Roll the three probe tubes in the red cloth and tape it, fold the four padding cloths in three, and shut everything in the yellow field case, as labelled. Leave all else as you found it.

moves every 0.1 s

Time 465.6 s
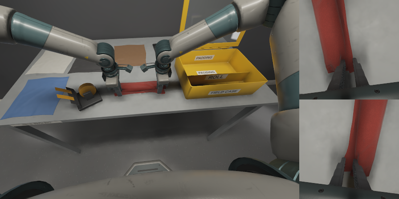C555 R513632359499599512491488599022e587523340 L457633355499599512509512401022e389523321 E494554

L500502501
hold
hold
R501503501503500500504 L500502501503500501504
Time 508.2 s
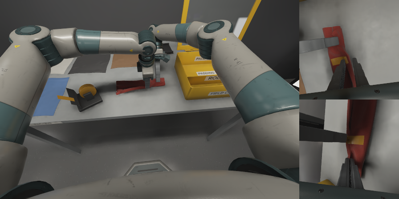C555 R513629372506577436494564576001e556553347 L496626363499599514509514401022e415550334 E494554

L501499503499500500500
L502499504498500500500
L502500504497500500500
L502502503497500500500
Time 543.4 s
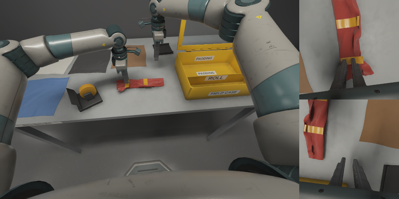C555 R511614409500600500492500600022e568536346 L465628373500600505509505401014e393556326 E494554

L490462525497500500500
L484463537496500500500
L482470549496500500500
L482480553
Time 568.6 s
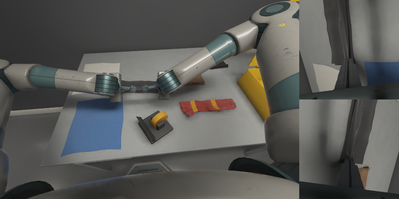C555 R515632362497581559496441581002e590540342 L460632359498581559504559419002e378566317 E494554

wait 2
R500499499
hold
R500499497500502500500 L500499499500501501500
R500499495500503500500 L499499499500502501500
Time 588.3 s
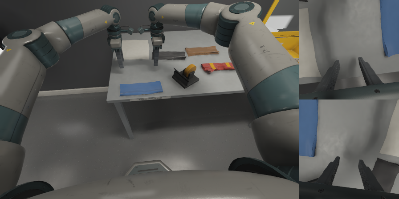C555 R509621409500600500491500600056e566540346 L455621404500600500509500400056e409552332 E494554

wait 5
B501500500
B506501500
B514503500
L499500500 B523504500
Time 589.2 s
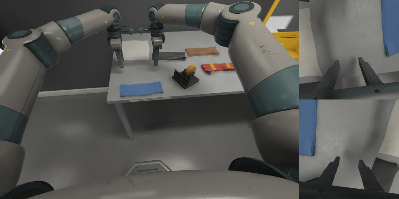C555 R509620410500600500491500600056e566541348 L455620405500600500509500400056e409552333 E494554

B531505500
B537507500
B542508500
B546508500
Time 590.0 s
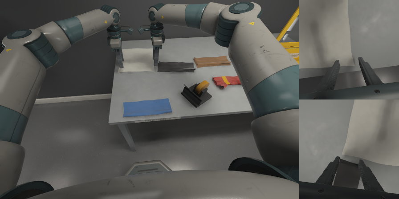C555 R509621409500600500491500600056e566541349 L455621404500600500509500400056e409552335 E494554

B545508500
B540507500
B534507500
B528505500
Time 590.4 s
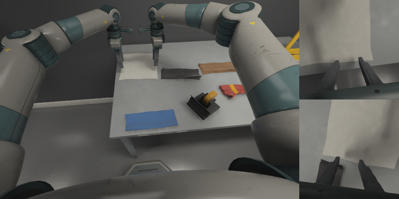C555 R509621409500600500491500600056e567540346 L455621404500600500509500400056e409552331 E494554

B520504500
B512502500
hold
hold
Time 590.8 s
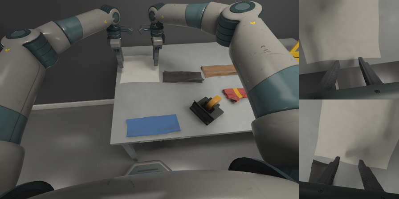C555 R509621409500600500491500600056e567540346 L455621404500600500509500400056e409552331 E494554

hold
hold
hold
hold
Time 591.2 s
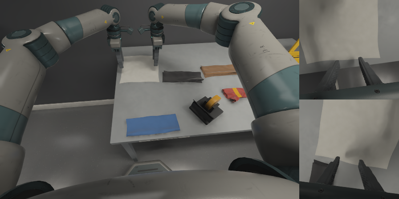C555 R509621409500600500491500600056e566541347 L455621404500600500509500400056e409552332 E494554

hold
hold
R502502498 L501502499
R503508497500501500500 L503508501500501500500
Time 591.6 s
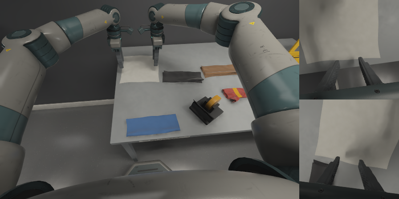C555 R509621409500600500491500600056e567540346 L455621404500600500509500400056e409552332 E494554

R505516497500503500500 L505516504500503500500
R506523497500504500500 L506523505500504500500
R505527497500504500500 L506527504500504500500
R504529497500504500500 L504529502500504500500
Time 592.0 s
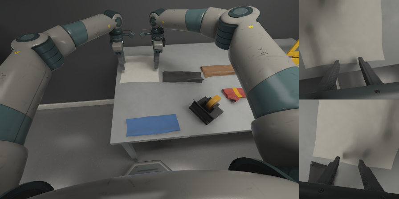C555 R511627409500600500494500600056e568544347 L457627406500600500506500400056e412555333 E494554

R502525497 L502524501
R501518498 L501519499
R500511497 L500511497
R500505495 L500505494
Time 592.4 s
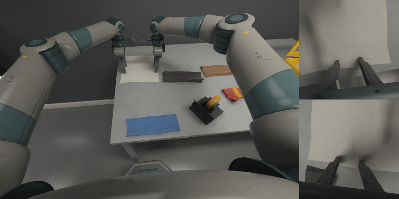C555 R511634408500600500497500600056e568548347 L457634406500600500503500400056e414559333 E494554

R500501490501499500500 L500501489501499500500
R500500486500498500500 L500501483500498500500
R501500482500498500500 L500500479
R501500481500497500500 L500501476500497500500
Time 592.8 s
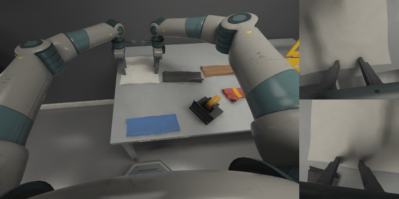C555 R511634405500600500495500600056e570547347 L457634403500600500505500400056e410559332 E494554

R500500479 L501500474
R500500479500497500500 L500500474500497500500
R501500479 L500501475
R501500481500498500500 L500501477499497500500
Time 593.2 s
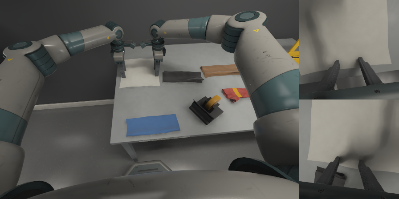C555 R511634400500600501493499600056e575546346 L457634396500600501507501400056e403559330 E494554

R500500485 L501501481
R500499489 L500500486
R500495495 L500495492
R500489501 L500489499
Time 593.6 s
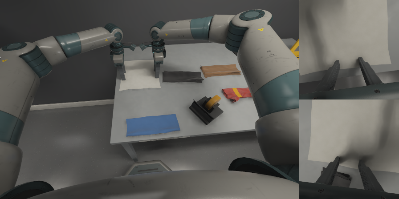C555 R511634396500600500491500600056e577545346 L457634391499600500509500400056e400559329 E494554

R499484513 L499484512
R499482525 L499482525
R498487535 L499487535
R498493540 L499493540
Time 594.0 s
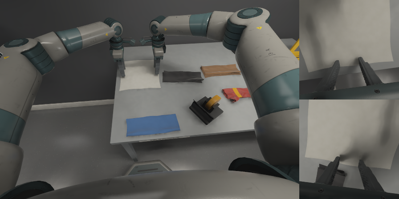C555 R511630402500600500491500600056e574544346 L457630397500600499509499400056e404557331 E494554

R498499536500499500500 L498499536501500500500
R499501528 L498501528
R499501516 L498501516
R500500507501500500500
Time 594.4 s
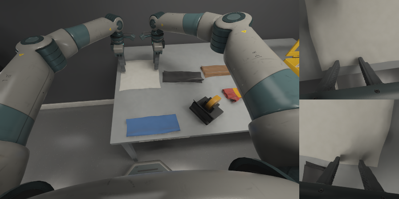C555 R510630412500600499491501600056e565547347 L457630407500600499509499400056e414557333 E494554

R500499502
hold
hold
hold
R500503499 L500503500
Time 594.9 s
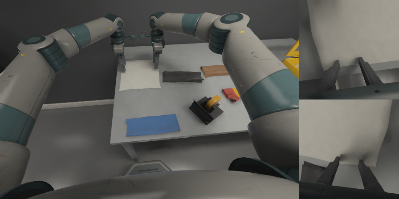C555 R510630413500600500491500600056e564547347 L457630408500600500509500400056e414557333 E494554

R500507500 L500507501
R500512500500501500500 L500512501
R500514499500501500496 L500514500500500500496
R500511497 L500511498
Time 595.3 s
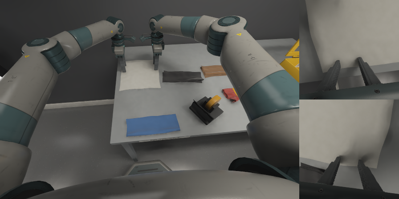C555 R510634413500600500492500600052e563549347 L457634408500600500509500400052e415559333 E494554

R501506496500500500494 L500506496500501500494
R501502495 L500501495
R501501494500500500493 L500502494500500500493
R501501494 L500502494
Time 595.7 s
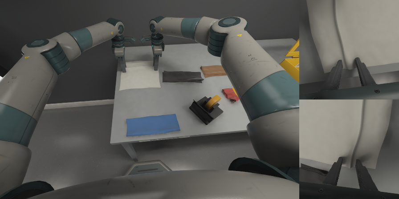C555 R510635412500600500491500600040e564550347 L457634408500600500508500400040e415560333 E494554

R501501494500500500494 L500501494500500500494
R501501494 L500501493
R501501494500500500495 L500501493500500500495
R501501493 L501501493
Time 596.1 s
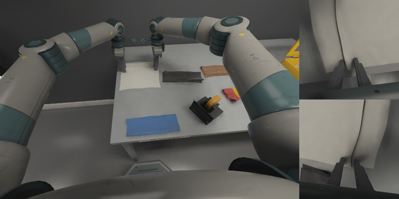C555 R510635411500600500491500600028e565549347 L457634406500600500508500400029e413560333 E494554

R501501493500500500494 L501501494500500500494
R501501493 L501501494
R501501494500500500494 L501501494500500500494
R501501494 L500501493
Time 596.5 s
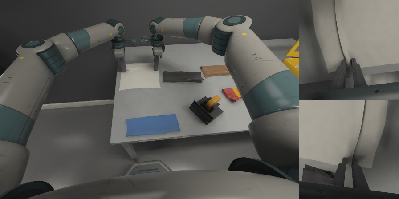C555 R511634409500600501491499600017e567549347 L457634405499600500508500400016e412560333 E494554

R501501494500500500494 L500501493500500499494
R501501494 L500501493
R501501494500500500496 L501502493500500499496
R502501494 L501502494
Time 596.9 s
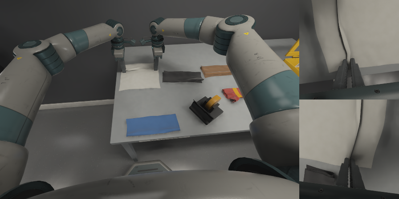C555 R511634408500600501491499600005e569549347 L457634403500600501508501400011e410560332 E494554

R502501494499500500495 L501502494499500500495
R502501494e498499500 L500502494499500500495
Re497499500 L500502495499500500495
L500501496500500500495
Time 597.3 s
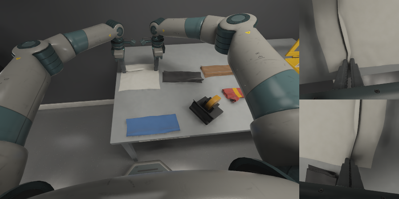C555 R511635407500600500491500600002e569548347 L457635402500600500508500400009e409560332 E494554

R501501497
hold
hold
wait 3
R501499498 L500499497
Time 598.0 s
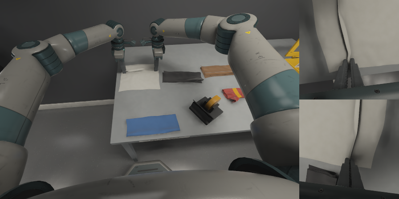C555 R511635406500600500491500600002e569548347 L457635402500600500508500400009e408560332 E494554

R502495497501500500500 L499495496
R502488494502500500500 L499489494502500500500
R502481492504500500500 L499481491504500500500
R502475487506500500500 L500475487506500501500
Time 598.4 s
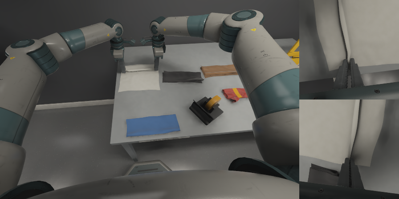C555 R511632405500600502491498600002e572545346 L457632400500600503508503400009e406559330 E494554

R502472482508500500500 L501472482508500501500
R502472478510500501500 L501472478510500501500
R502474475511500501500 L502474475511500501500
R502479473512500501500 L502478473512500501500
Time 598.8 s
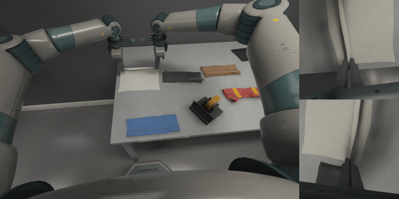C555 R512624399499599513491487599002e580537344 L457624394499599514508514401009e397554328 E494554

R502483471513500501500 L502483470512500501500
R502488469514500502500 L502488468513500501500
R502491467514500502500 L502491467514500501500
R502494466514500502500 L502494467514500501500
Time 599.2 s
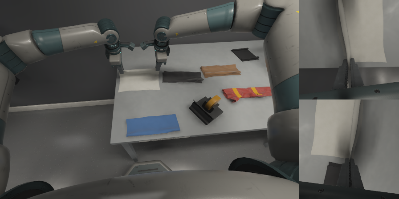C555 R512620390498596528492472596002e589531341 L458620385497596528508528404009e387552323 E494554

R503497466514500501500 L502497467514500501500
R503502466514500501500e511496495 L502502467514500501500
R503506467514500501500e508500497 L502506467514500501500
R502510468514500502500 L502510468514500502500
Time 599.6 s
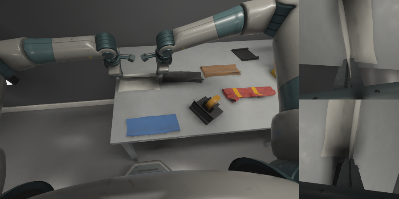C555 R513620380497590543492457590002e594529339 L459620375496590543508543410009e381552320 E494554

R502512469514500502500 L502512469514500502500
R502516472515500502500 L502516471514500502500
R502519474514500501500 L502519474514500501500
R501521479512500501500 L502521479512500501500e500522498
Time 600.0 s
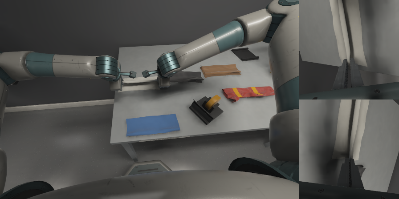C555 R514625371495583556493444583002e594534340 L459625367495583556507556418009e379558318 E494554

R500521484509500501500 L501521484509500500500
R500518490 L501518490
R500514494504500500500 L501514494503500500500
R500508497502500500500 L500508497
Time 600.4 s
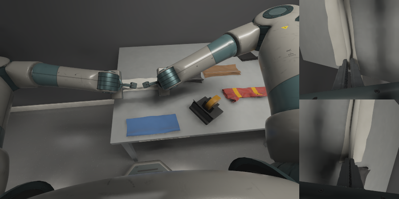C555 R513631368495579561493439579002e592541342 L459631364495579561507561421009e379564318 E494554

L500504498
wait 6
L500499500
hold
hold
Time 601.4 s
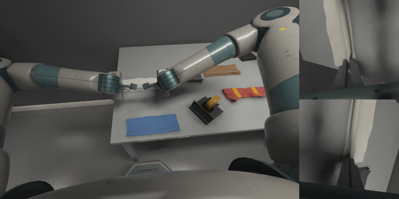C555 R513632368495579561493438579002e592542342 L459632364495579561507561421009e379565317 E494554

hold
R501498500500500500510e499496500 L500498500500500501510
R500497501500500500517 L500498501
R500496503 L500499502
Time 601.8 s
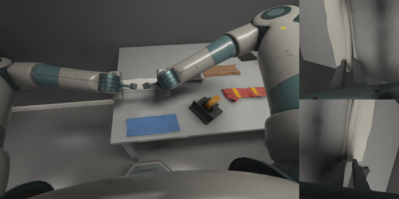C555 R514632369495579561493438578019e592542342 L459632364495579561507562422019e379565318 E494554

L500498502500500500500
R500497501 L500497500
R500496496 L501496496
R501494489 L501494489
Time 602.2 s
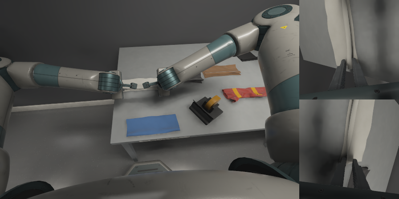C555 R514632369495579561493439579019e592541342 L459632364495579561507562421019e380565318 E494554

R501492483500500500503 L502492483500500500503
R502490482498500500500 L502490482498500500500
R502487484496500499500 L502487483495500500500
R502484488492500499500 L501484489491500499500
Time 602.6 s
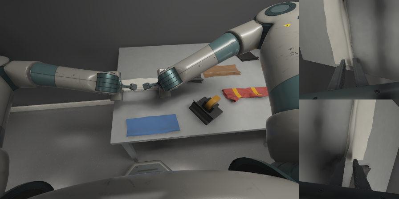C555 R514628364495580559493440580022e592540342 L460628359495580559507559420022e379563318 E494554

R501480492489500499503 L501480492489500499504
R500477496487500499500 L500477496487500499500
R500475498487500499500e506469491 L501475498488500499500
R499478499489500499500e504475493 L501478499490500499500e499478500
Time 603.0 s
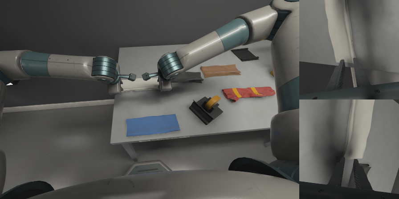C555 R514622363496587548492451587025e595532340 L460622358496587549507549413026e379557318 E494554

R499482499e503482495 L501482499493500499500
R499489499496500500500e502491497 L500488499495500499500
R500494499498500500500
hold
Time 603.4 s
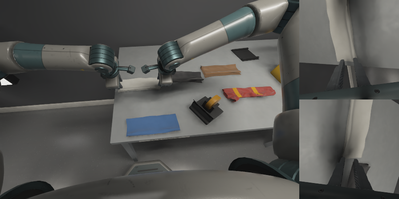C555 R514618363496590544492456589025e595526338 L460618358496590544508544410026e378552318 E494554

L500499499500500500500
hold
hold
R500499500500499500500 L500499500500502501500
R500499500499496499503 L500499500499504501500
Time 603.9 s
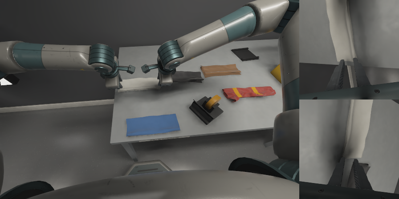C555 R514618363496590544492456589025e595526338 L460618358496590544507544410026e378552318 E494554

R500499501498492498500 L500499501498509502500
R499500502497487496500 L500500502497513503503
R499500503497482495500 L500500503496518504500
R498500504496479495505 L500500504495521504500
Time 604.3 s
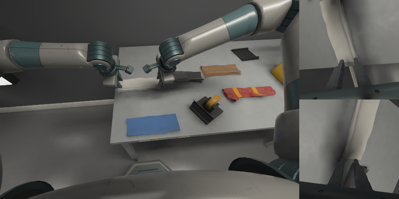C555 R514618364494591541480459589025e597525337 L460618359499591541495541409029e377550317 E494554

R498499504496477495500 L500500504494523504500
R498499504495476495500e503495497 L500500504494523504500
R498500504495476494500e502494498 L500500504494524505500
R498500504495476494500e499495499 L499500504494524505504
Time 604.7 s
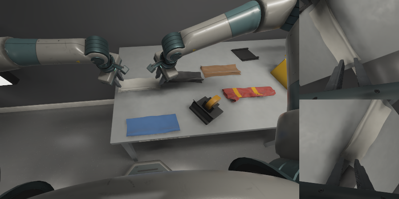C555 R513618365490594534456465583030e598524336 L460618360504594535471535411029e375549316 E494554

R498501504495476494500e500496499 L500500504494524505500
R498500505495476494503 L499500505494524505503
R499500504495476494500 L500500504494524505500
R499500505495476494504 L500500504494524505500
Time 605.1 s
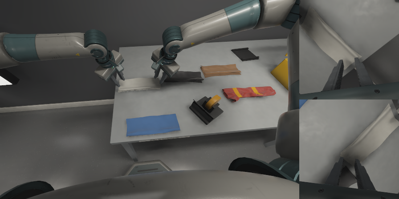C555 R513618367489596525432474568034e598522336 L459619362507596526444526421034e375547315 E494554

R499500504495476494500 L500500504495524505500
R498501504495476494500 L499500505495524505500e508493505
R498501504495476494500 L499501505494524505503e507494505
R498501505495476494503 L499501505494523505504
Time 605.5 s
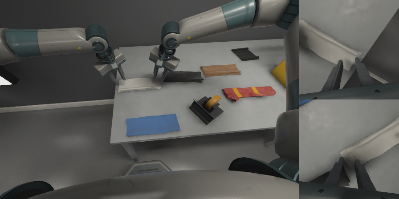C555 R512619368489598518417482552034e597523337 L459619364507598520427519435037e377545316 E494554

R499501505495475494500 L499501504494523505500
R499501505495475494500 L499501504494524505500
R499502504495476494500 L499501504494524505500
R498502504496476494503e484505507 L499501505494524505500
